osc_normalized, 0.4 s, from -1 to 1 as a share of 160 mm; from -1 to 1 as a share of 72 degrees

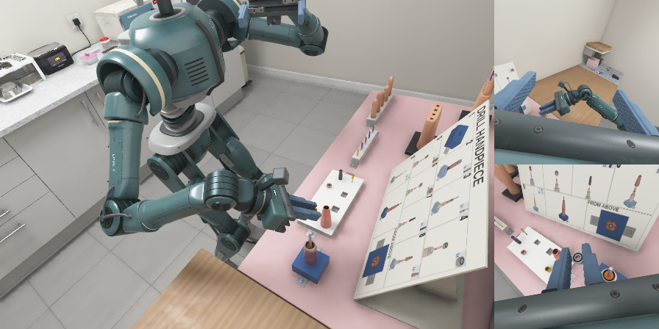R 525 -277 956, 65 48 -58, 60 -80 0, 16. L 372 -69 1273, 34 -94 -7, -94 -35 6, 110. Base. Camera 661 -654 1471, -44 60 -67, 87 46 -16

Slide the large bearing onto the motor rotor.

[0.039, -0.244, 0.005, 0.001, 0.001, -0.014, 1.00, 0.000, 0.000, 0.000, 0.000, 0.000, 0.000, -1.00, 0.000, 0.000, 0.000]
